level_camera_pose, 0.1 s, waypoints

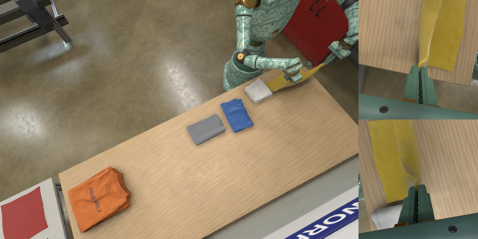R 611 1183 699, 36 93 10, 44 -7 -90, 3. L 851 1185 819, -30 93 -22, -43 7 90, 2. Base. Camera 2189, -9 93 36, 100 9 0
R653796425536593510544493410003 L713796455470593478457507590002 B500500500

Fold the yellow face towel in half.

R655801421537593508543491410000 L715801451470592476457510590001
